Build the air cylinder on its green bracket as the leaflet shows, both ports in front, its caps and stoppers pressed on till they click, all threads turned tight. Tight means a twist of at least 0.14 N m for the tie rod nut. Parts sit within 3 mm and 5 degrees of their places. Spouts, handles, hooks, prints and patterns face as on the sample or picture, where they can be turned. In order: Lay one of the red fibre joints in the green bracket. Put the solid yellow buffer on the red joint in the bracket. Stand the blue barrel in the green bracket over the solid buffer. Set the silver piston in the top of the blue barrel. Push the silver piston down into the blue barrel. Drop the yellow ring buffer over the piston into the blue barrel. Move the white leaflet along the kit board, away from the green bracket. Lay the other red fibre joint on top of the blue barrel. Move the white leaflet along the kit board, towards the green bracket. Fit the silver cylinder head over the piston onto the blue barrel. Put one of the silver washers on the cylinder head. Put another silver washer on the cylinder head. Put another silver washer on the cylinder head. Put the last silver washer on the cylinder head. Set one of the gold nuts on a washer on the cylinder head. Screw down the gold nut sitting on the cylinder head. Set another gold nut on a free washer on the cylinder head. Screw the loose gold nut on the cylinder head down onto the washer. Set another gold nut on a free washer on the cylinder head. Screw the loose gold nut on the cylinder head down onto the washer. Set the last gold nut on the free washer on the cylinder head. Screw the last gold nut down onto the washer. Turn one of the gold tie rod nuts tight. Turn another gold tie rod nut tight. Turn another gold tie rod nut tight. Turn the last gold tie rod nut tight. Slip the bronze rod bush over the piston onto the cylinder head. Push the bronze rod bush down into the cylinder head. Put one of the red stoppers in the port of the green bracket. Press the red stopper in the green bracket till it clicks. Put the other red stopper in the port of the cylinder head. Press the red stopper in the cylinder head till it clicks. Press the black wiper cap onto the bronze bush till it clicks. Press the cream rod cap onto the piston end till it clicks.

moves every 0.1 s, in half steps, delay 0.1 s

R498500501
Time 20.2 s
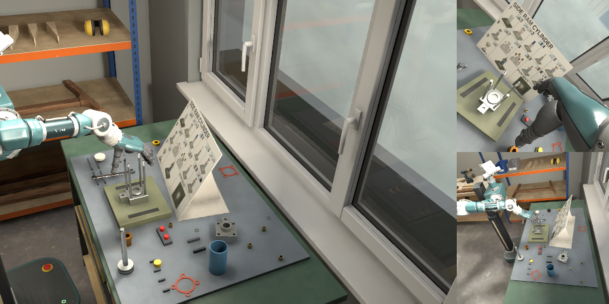C534 R435720552501600500582499557096t515488623i521606624m504606625r487607622l472604602e360655479

Rm500498500
Ri498500500m500481499r500489501l500498501
Ri496500500m500456485r500458494l502476507
Ri495500500m502445462r502437467l506446496
Rm502460457r503450448l507439468
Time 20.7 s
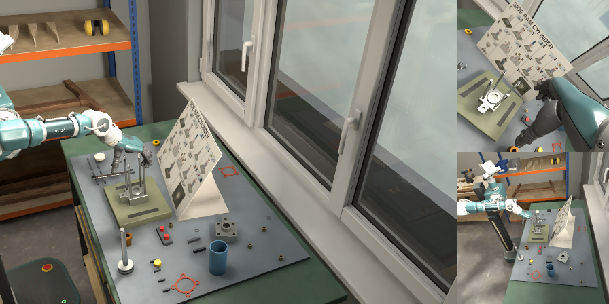C534 R435720552501600500582499557080t515488623i517606624m504560609r488562613l474576609e360655479

Ri498500500m502483469l505462455
Rl501489465
Rm500499494l500500486
Rm500500496r500501495l501500495
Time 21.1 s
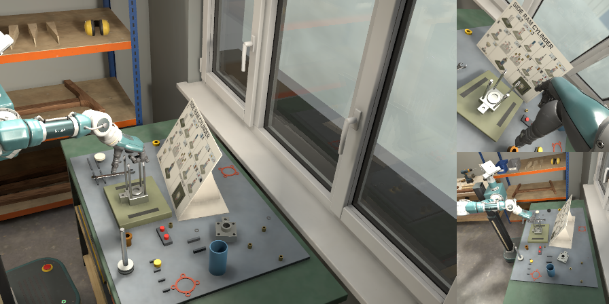C534 R435720552501600500582499557072t515488623i515605624m506544577r490539571l478538563e360655479

R499498503l501501497
R504496505r500500498l501500498
R513496506502500499500r500500499l500501499e516520492
R523494507503500497500e524536485
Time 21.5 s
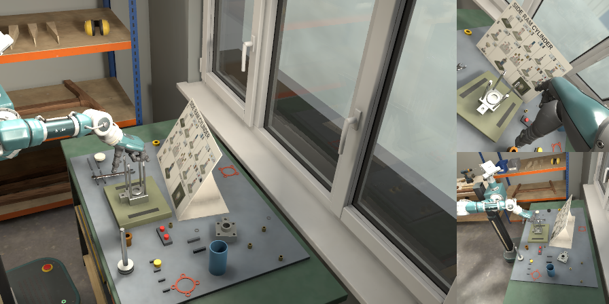C534 R436720552501600501582499557072t515488623i515605624m506544575r490540567l479538560e361656478

R532490508505500496500e533548484
R540486511506500498500e543558485
R548486515506502498500e553568488
R555486519508504497500e561576493
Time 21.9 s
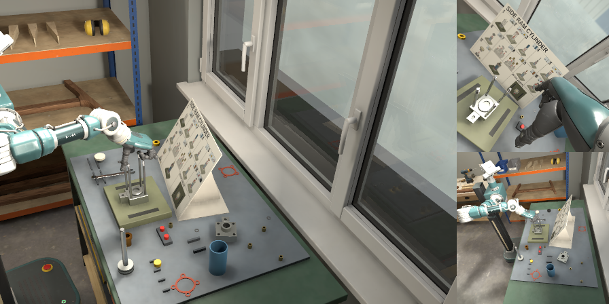C534 R445717554502600505582495557072t515488623i515606624m506544575r490540566l479539560e370667475

R560486519509504497500e566582502
R560484521510506499500e568588508
R561488523511508500500e570586518
R559490528511508502500e572584530
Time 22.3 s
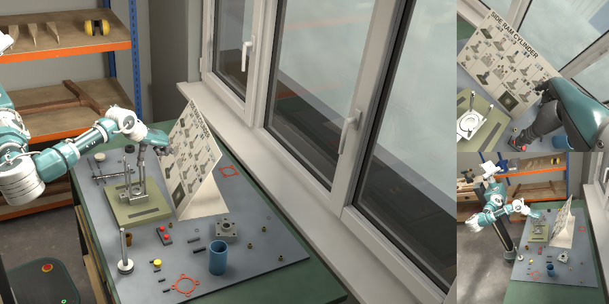C534 R458715558503599512584491553072t515488623i515606624m506544575r490540566l479539560e385685477

R555492531511508507500
R550496533512508509500
R546498535510508509500
R537502534510508509500
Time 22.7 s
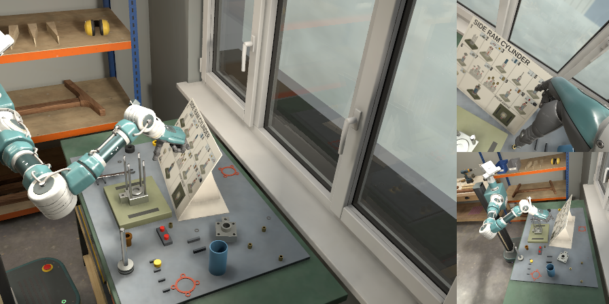C534 R469714565497598520588493547072t515488623i515606624m506544575r490540566l479539560e399702487

R529502534508508510500
R522504533506506511500
R517504530505504509500e530536543
R510504524505502507500e523530536
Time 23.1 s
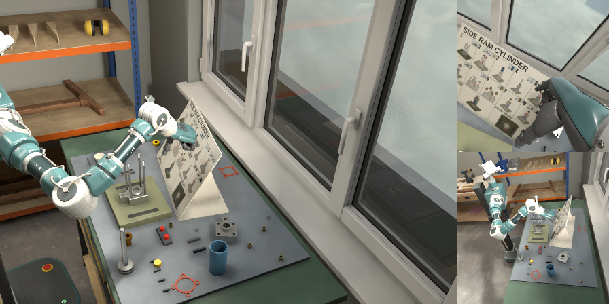C534 R475716572491596526590497543072t515488623i515606624m506544575r490540566l479539560e408711497

R505502515
R501500508501502502500
hold
R496498501500500500500
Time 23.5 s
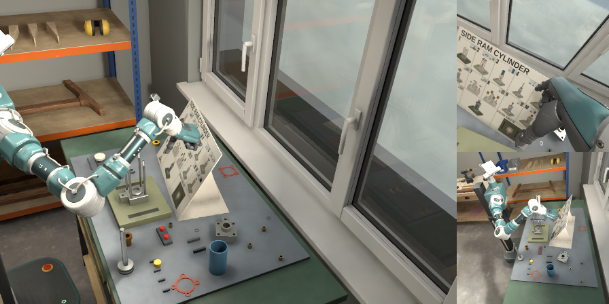C534 R476716574489596527591499542072t515488623i515606624m506544575r490540566l479539560e410713500

hold
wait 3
R494496502
hold
hold
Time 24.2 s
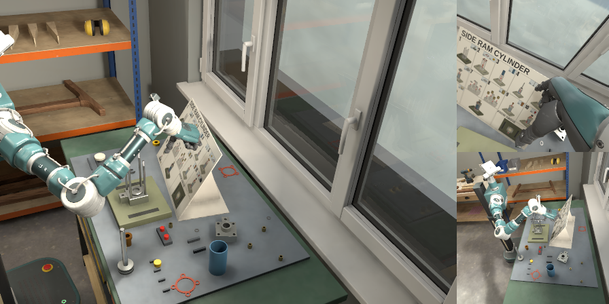C534 R475716574489596527590499543072t515488623i515606624m506544575r490540566l479539560e410713500

hold
B499498498
B495491489
B489480475
B483469462
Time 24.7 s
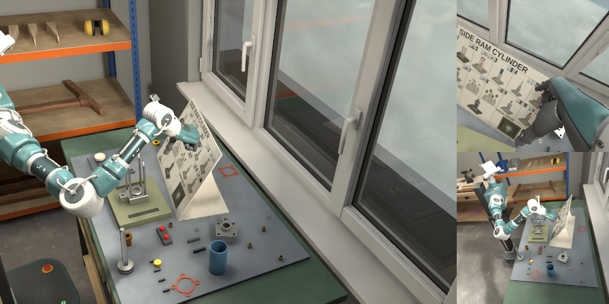C534 R476716566489596527592499540072t515488623i515606624m506544575r490540566l479539560e408713493

B480463455
B480464457
B483471464
B489482477
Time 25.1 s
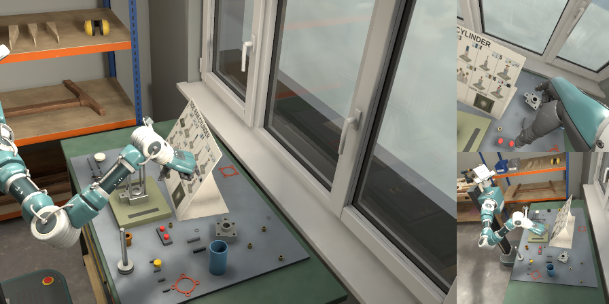C534 R475716526493595529596499528072t515488623i515606624m506544575r490540566l479539560e398713464

hold
hold
hold
hold
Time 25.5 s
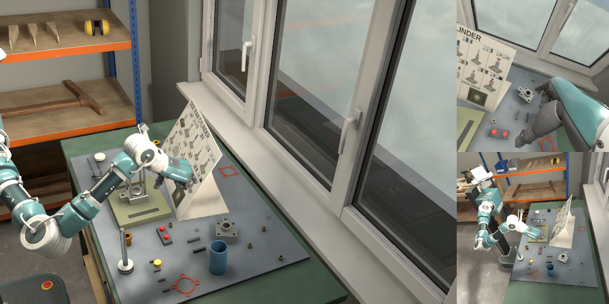C534 R474716525493596528596499527072t515488623i515606624m506544575r490540566l479539560e397713462

hold
R495498493
hold
hold
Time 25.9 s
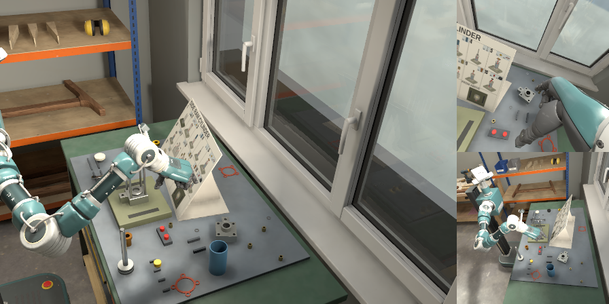C534 R474716523493596528596499527072t515488623i515606624m506544575r490540566l479539560e397713461

hold
hold
Re507524513
Re514544527
R498500501e517554536
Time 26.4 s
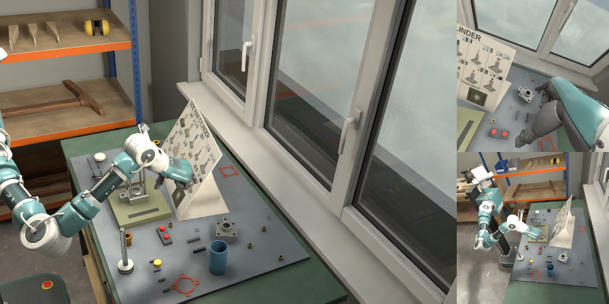C534 R474716523493596529596499527072t515488623i515606624m506544575r490540566l479539560e398717464

R498498501e520552544
Re522552550
Re521548554
R498498501e520546559
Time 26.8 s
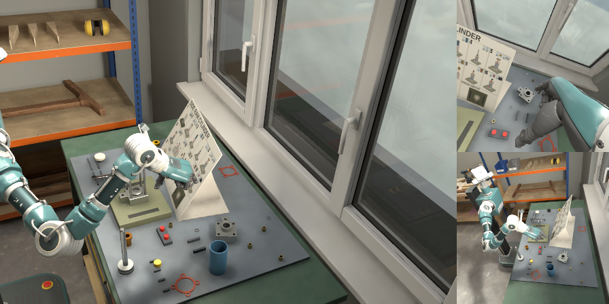C534 R474716523493596529596499527072t515488623i515606624m506544575r490540566l479539560e403728474

Re518534551
R496498501
hold
hold
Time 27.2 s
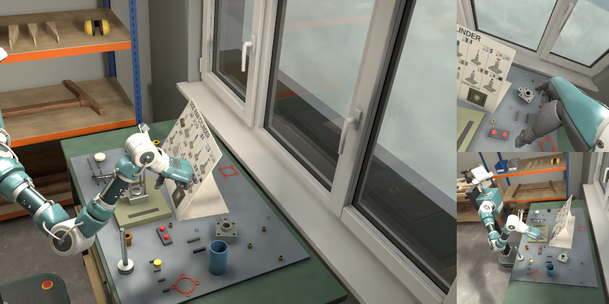C534 R474716523493596528596499527072t515488623i515606624m506544575r490540566l479539560e405732480

R500512489t500505501i500495501
R505528477t500511502i500490502
R508546463t500511501i500488501
R509558452t500511499i500487495
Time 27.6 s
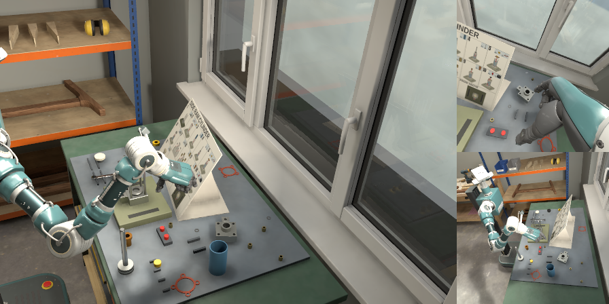C534 R475720520493596528596499527060t515495625i515598625m506544575r490540566l479539560e402734478

R512568445t500510494i500489491
R515574440t500511488i500489484e464534483
R514578438t501511484i501489487
R514580438t501510488i501490492
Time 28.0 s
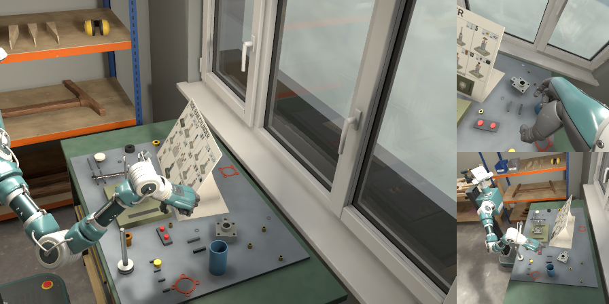C534 R478735508493596529596499527037t516510616i516580612m506544575r490540566l479539560e395741474

R514578438t501512493i501491498
R516578437t499503498i500500499m500500499l500500499
R516578437t500506498i501496498m500500497r500500498l500500498
R514578436t500502500i500498500m501500500r500500499l500500499
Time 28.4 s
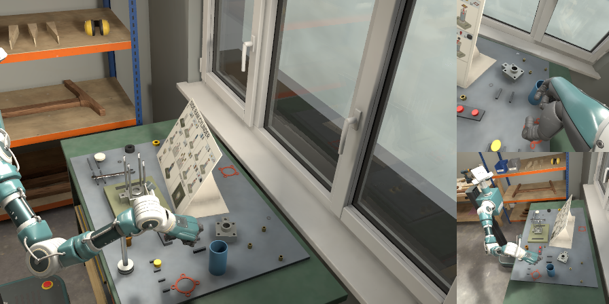C534 R482752494493596529596499527023t516520607i517573608m506544574r490540566l479539560e390745471

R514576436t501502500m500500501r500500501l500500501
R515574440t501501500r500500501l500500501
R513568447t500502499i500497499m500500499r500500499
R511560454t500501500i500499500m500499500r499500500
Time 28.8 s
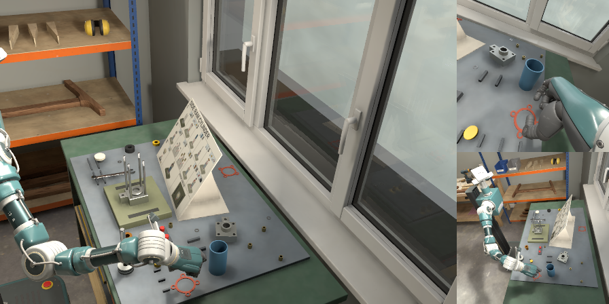C534 R485768481493596529596499527018t517524606i517570608m506544574r490540566l479539560e388746471

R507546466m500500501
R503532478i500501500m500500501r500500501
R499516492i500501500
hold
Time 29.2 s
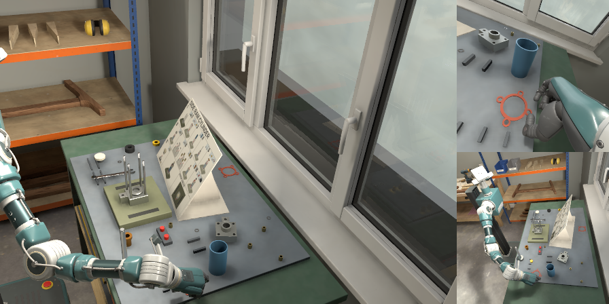C534 R487777474493596528596499527017t517524607i517569607m506543575r490540566l478539560e389746472

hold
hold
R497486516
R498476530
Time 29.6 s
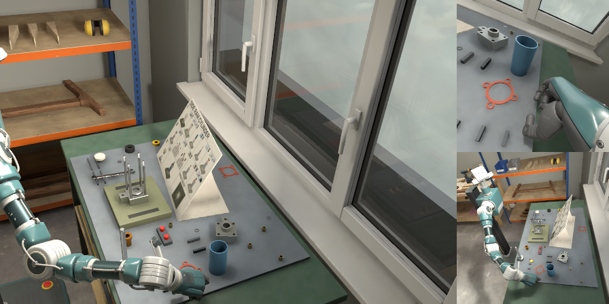C534 R487777474494596528596499527017t517524607i517569608m506543575r490540566l478539560e389746472

R498480549
R497494558
R496510548
R497520529
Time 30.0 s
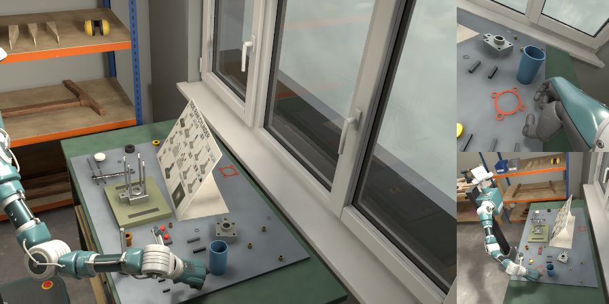C534 R487775484494596528596499527017t517524607i517569608m506543575r490540566l478539560e389749474

R498518511
hold
hold
hold
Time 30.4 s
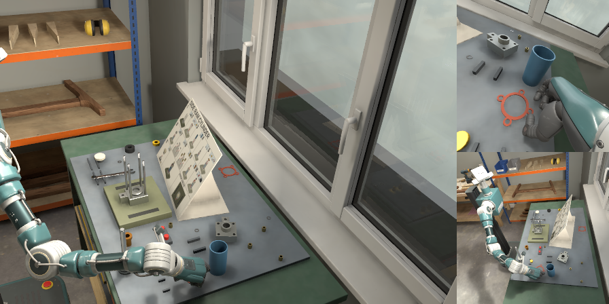C534 R487778486493596528596499527017t517524607i517569608m506543575r490540566l478539560e388750475

R496506501
R496516501502500499500
R496520501
R498518501
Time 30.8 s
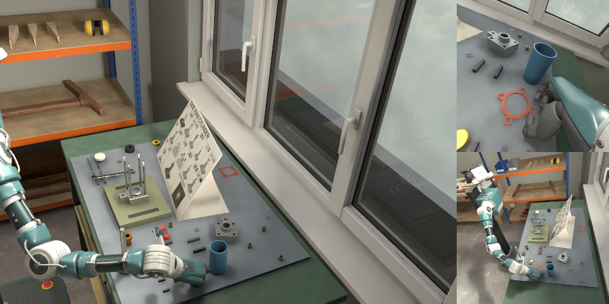C534 R487781486494595529596498527017t517524607i517569608m506543575r490540566l478539560e388751475

hold
R496502501
hold
hold
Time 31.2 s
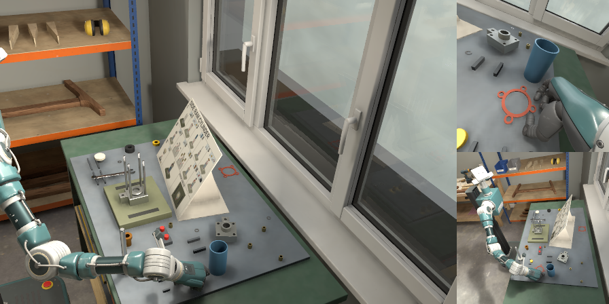C534 R487782486494595529596498527017t517524607i517569608m506543575r490540566l478539560e387751476

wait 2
R498500501
hold
R498502501
hold
R496502501
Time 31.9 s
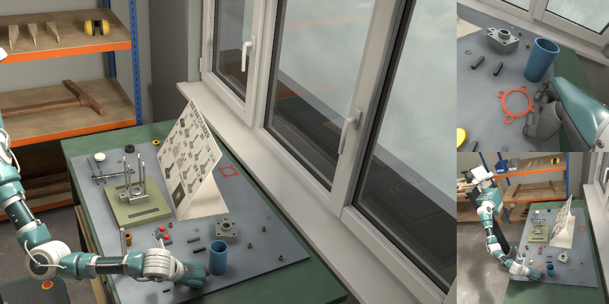C534 R487783486494596529596498527017t517524607i517569608m506543575r490540566l478539560e388751476

hold
R496502501
hold
R499504503
hold
R497506503
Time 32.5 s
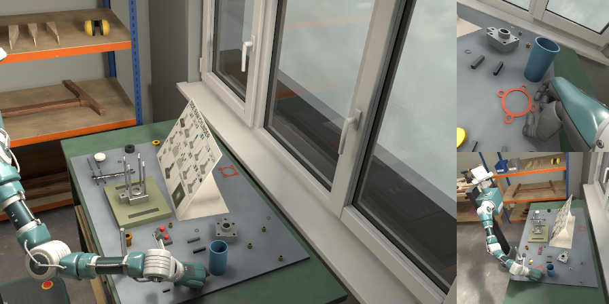C534 R487783486494596529596498527017t517524606i517569608m506543575r490540566l478539560e388751476

R498498501
hold
hold
hold
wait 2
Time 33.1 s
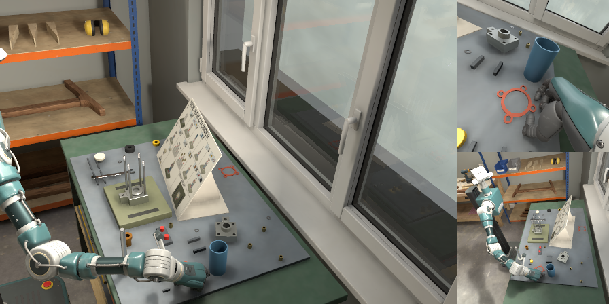C534 R487783486494596529596498527017t517524606i517569608m506543575r490540566l478539560e388751476

R497500503500500500500t500504500i500496500
R497500503499500503500t500505500i500495500
Ri501495500
R499498503499498503500i501495500
Rt500502500i500495500
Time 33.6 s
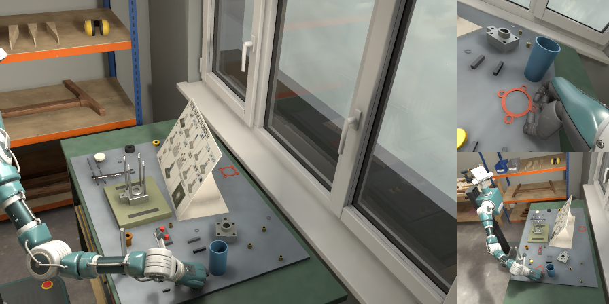C534 R487783486492596528596500527010t517528606i518564608m506543575r490540566l478539560e389751476

R498498501500500500500t500502500i500495500
Rt500503500i500495500
Rt500504500i500495500
Rt500504500i500495500
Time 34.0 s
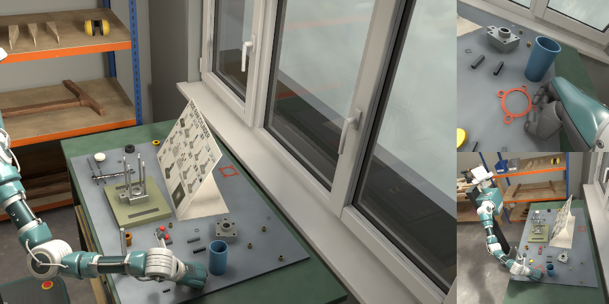C534 R487783486491596528596501527005t517531607i518558608m506543574r490540566l478539560e389750476

Rt500500499i500498499
R496500501t501504497i501495496m500500498r500500498l500500498
R496498501t501508495i502492494m500500497r500500497l501500497
R496488501t501510495i502490494m500500497r500500497
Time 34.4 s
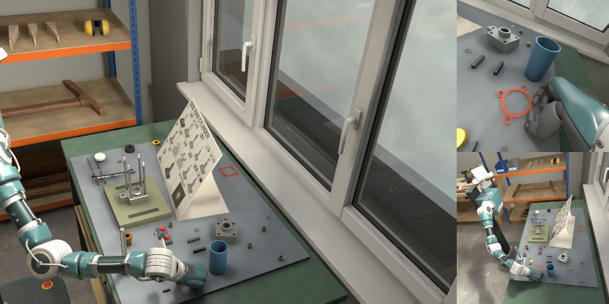C534 R487783486491596528596501527004t518532607i518559608m506543573r490540564l479539558e389750476

R496482501t500510495i502488494m500500497r500500497l501501497
R498478501m500500497r500500497
R498478501m500500497r500500497l501501498
R498478501t501510494m500500497r500500497l500500498
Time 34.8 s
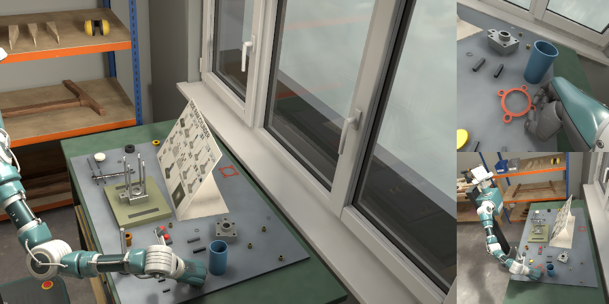C534 R487779486492596528596500527004t518532607i518558609m506544569r490540561l479540555e389749475

R496482501
R496488501m500500497r500501497l500500498
hold
Rm500500497l500501498
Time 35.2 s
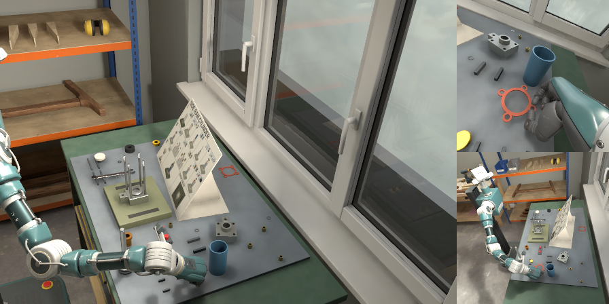C534 R487777487492596528596500527004t518532607i518558609m507544566r490541558l479540553e389749475

R498498501
R498492501m500501498r499501499l500501499
R498478501
R496464501
R496462501r500502499l500501500
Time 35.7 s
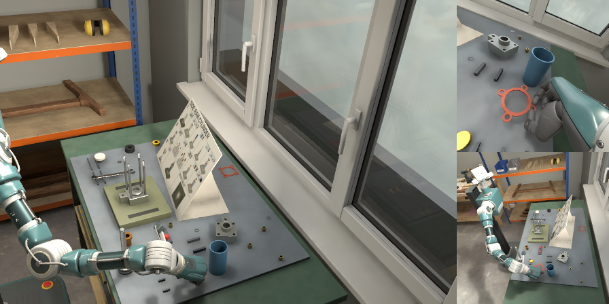C534 R487774486492596528596500527004t518532607i518558609m507545563r490542557l478541551e390748474

R498468501
hold
R496494501
hold
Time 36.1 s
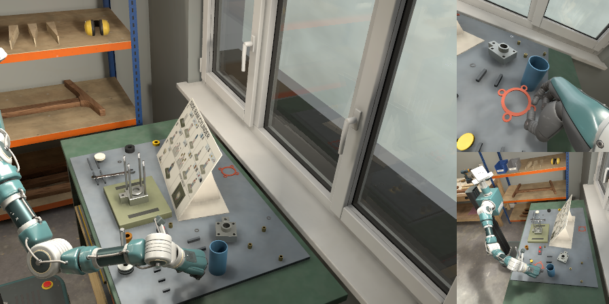C534 R487770486491596528596500527004t518532607i518558609m507545563r490543556l478542551e390746474

hold
R498496501
R498486501e504484501
R498468501e503468501
R496452501e504454501
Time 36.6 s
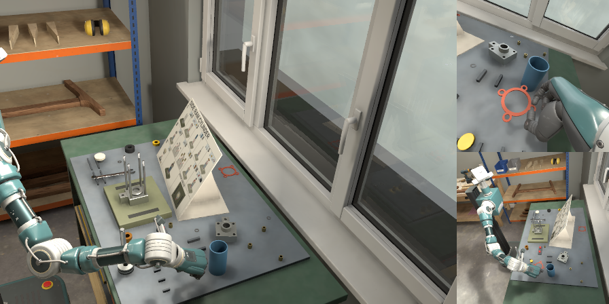C534 R487768487491596528596501527004t518532607i518558609m507545563r490543556l478542551e390744474

R496442501e504450501
R496446501e504452501
R498452501t499510495e504454501
R498458501e503456501
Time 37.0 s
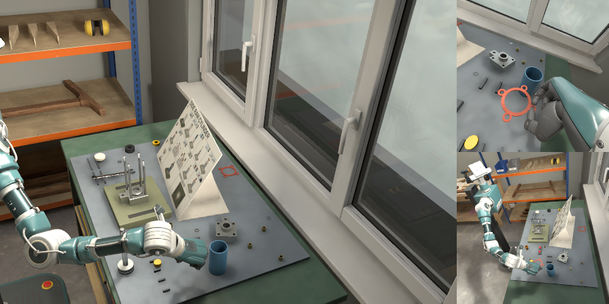C534 R487757487492596528596500527004t518532607i518558609m507545563r490543556l478542551e391734473

R498460501e503456501
R496468501e501460504
Re501476504
hold
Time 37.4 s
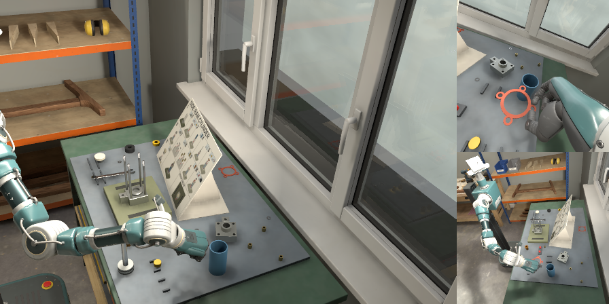C534 R487750487491596528596500527004t517532607i518558609m507545563r490543556l478542551e390726474

hold
hold
hold
R491480510500496500500
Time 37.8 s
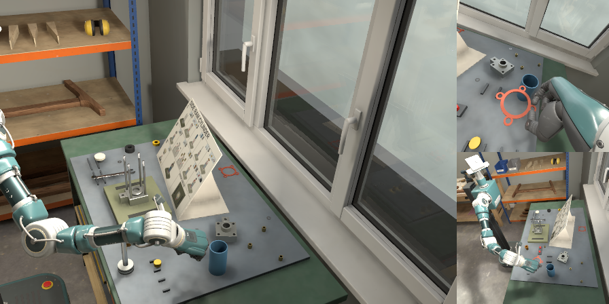C534 R487750487491596528596501527004t516532607i518558609m507545563r490543556l478542551e390727474

R486462520500490500500
R480442533500484500500
R472432546500478500500
R463432564500474500500
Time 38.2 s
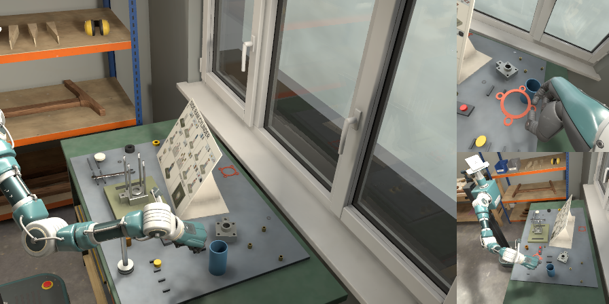C534 R485742491489596528594501535004t516532607i518558609m507545563r490543556l478542551e392724473

R455442577502470499500
R449456585502470499500
R447470591502470499500
R446480593500472500500
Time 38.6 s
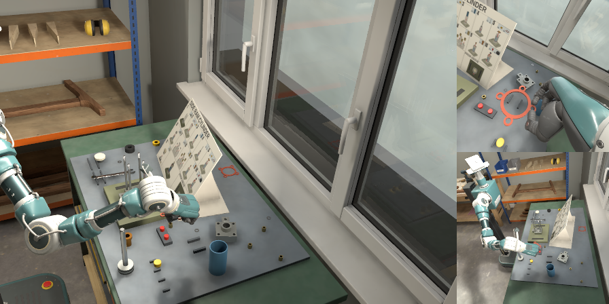C534 R476731507484596525584500554004t516532607i518558609m507545563r490543556l478542551e393725475

R446484595500472500500
R444486596502472499500
R444486596502474499500
R444486594502474499500
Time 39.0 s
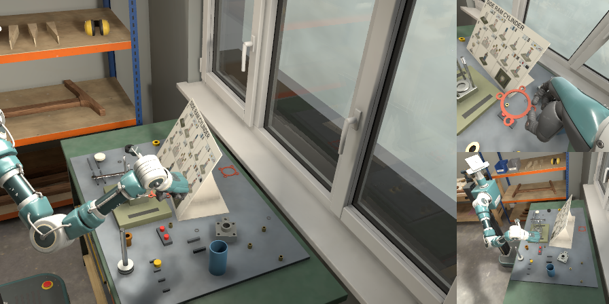C534 R465728527480596521572499570004t516532607i518558609m507545563r490543556l478542551e394729480

R444486594500472500500
R446486595501472502500
R446484595502472499500e521496529
R444484596502474499500e520494527
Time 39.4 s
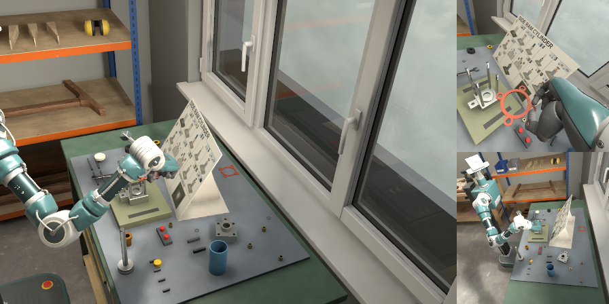C534 R454726547476596517556500583004t516532607i518558609m507545563r490543556l478542551e398730488

R443486592502474499500
R447490586500474500500
R456496575500478500500
R470508553502484499500
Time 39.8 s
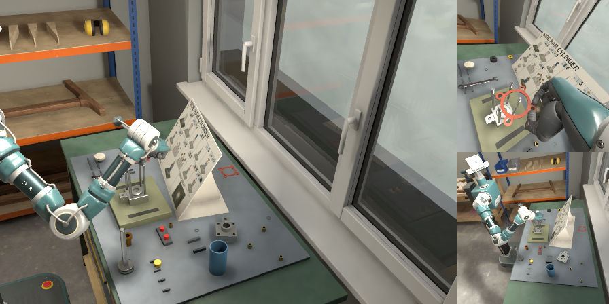C534 R444723565474596512540499592004t516532607i518558609m507545563r490543556l478542551e402729496

R481518530502488499500
R489516512
Rt502510494i503488492
hold
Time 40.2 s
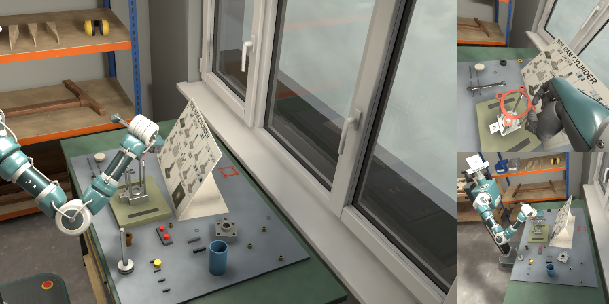C534 R440726571473596511533499594004t516532607i518558609m507545563r490543556l478542551e402731498

hold
R498504501499504503500
R500508500497506503500
R502514499497510503500
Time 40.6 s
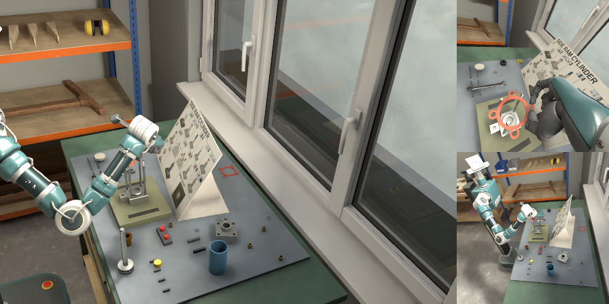C534 R441727571472595511535499594003t517533607i523557608m507545563r490543556l478542551e401731498

R502514499497512503500
R500512500497510503500
R501508502497508503500t503510494i497490494
R499506503
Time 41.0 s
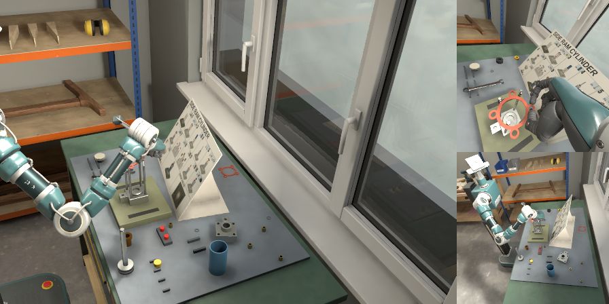C534 R441730571471595511541503591003t517533607i523557608m507545563r490543556l478542551e401732498

hold
hold
hold
R498488501
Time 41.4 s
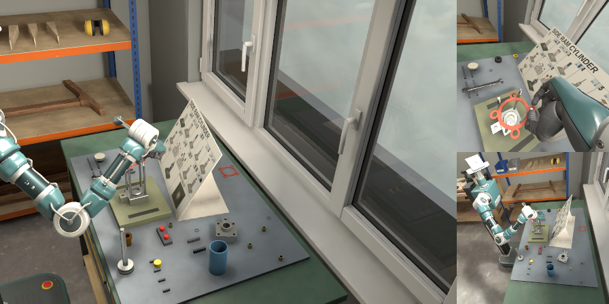C534 R441731571470595511543503590004t517532608i518558609m507545563r490543556l478542551e400732498

R498480501500502500500
R498482501503508501500
R498492501504516505500
R500498500506522506500t502509495i502491495
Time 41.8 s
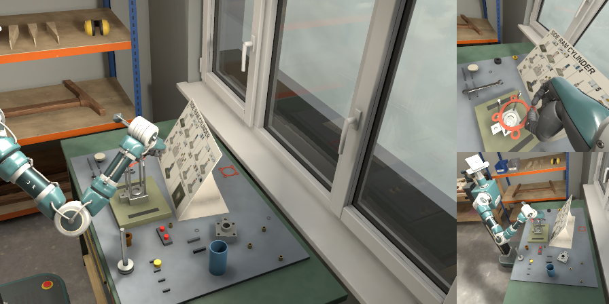C534 R441728571470594513546503589004t519532608i518558608m507545563r490543556l478542551e401732497

R499498498506526506500
R497500499507528508500t501505496i501494496
R498502501509530507500t501504497i501495497
R498504501509528507500
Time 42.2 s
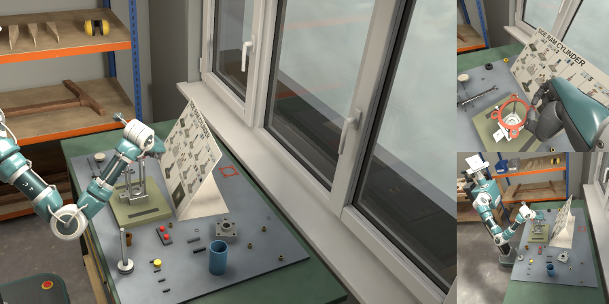C534 R442728571468592523561501579004t519532607i518558609m507545563r490543556l478542551e397735496

R497502499506524506500
R497500499504516505500
R498500501503510503500
R498500501501506502500
